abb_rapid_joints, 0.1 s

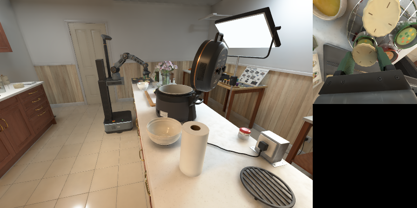R joints 30 41 79 0 60 25, 530 -268 110, 0 1 -100, -82 -57 -1, 60. Torso joints 568. Base. Camera 204 -2320 545, 21 89 -40, 97 -24 -1
MoveAbsJ [29.8,40.9,79.2,0.5,60.0,24.9], vmax, fine, tool0;
g_MoveTo 60.1;
Set_torso [568.4];
Set_base [0.0,0.0,0.0];

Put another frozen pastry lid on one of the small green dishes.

MoveAbsJ [29.9,41.7,79.1,0.5,59.2,24.7], vmax, fine, tool0;
g_MoveTo 58.0;
